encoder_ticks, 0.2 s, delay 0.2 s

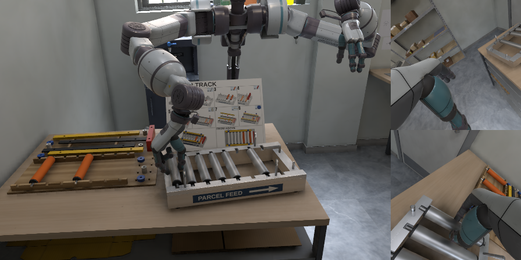R joints 109 37 -109 71 74 -84 122, 849 -338 932, -2 21 -98, 11 -97 -21, 12, tips 21 36 153, 23 82 154, 9 55 79. L joints 37 69 5 135 66 -94 40, 525 378 1179, 0 0 -100, -100 0 0, 119, tips 21 14 152, 30 -130 154, 6 -130 154. Torso joints 511. Base. Camera 1812 -271 1512, -91 1 -42, 4 100 -5
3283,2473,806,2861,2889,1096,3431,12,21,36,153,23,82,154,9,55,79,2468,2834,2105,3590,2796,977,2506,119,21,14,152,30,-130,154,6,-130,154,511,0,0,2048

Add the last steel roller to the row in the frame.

3272,2471,808,2856,2883,1103,3433,0,23,56,146,26,62,149,9,55,79,2467,2834,2107,3590,2797,977,2506,119,21,14,152,30,-130,154,6,-130,154,511,0,0,2048
